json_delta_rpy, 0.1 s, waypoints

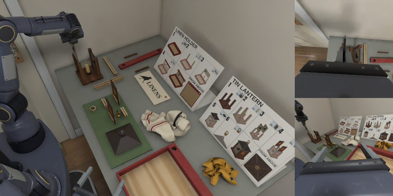R 302 -288 1081, 75 63 -18, 64 -77 -5, 110. L 424 497 1084, -2 59 -81, 100 2 -1, 6. Base. Camera 278 -626 1860, 31 57 -76, 88 -48 0

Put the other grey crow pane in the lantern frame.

{"right": {"position": {"x": 0.0, "y": -0.8, "z": -0.1}, "rotation": {"roll": 0.0, "pitch": -0.1, "yaw": 0.0}}, "left": {"position": {"x": 0.5, "y": 0.2, "z": -6.6}, "rotation": {"roll": 0.1, "pitch": 0.0, "yaw": 0.0}, "grip": 0.00}, "base": {"forward": 0.3, "left": -0.8, "turn_left": 0.0}}
